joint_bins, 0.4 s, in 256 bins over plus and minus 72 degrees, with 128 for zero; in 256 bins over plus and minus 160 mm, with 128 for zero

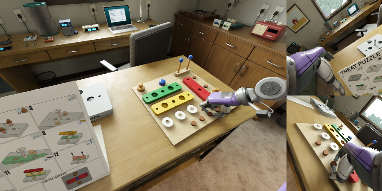R joints 112 115 -108 117 107 -32 -41, 319 -441 9, 0 0 -100, 90 44 0, 8, tips 17 30 106, 18 62 108, 6 44 70, -10 41 62. L joints 142 82 -70 105 89 -94 23, 453 398 348, 0 0 -100, -100 0 0, 96, tips 15 12 123, 21 -106 124, 4 -106 125, -13 -107 122. Torso joints 361. Base. Head -27 45. Camera 178 -37 442, 62 -32 -71, -46 -89 0

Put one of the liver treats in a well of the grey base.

128 129 130 129 128 127 129 0 128 128 128 128 128 128 128 128 125 128 128 126 128 128 128 128 128 128 128 255 128 128 128 128 128 128 128 128 128 128 128 128 128 128 128 128 128 128
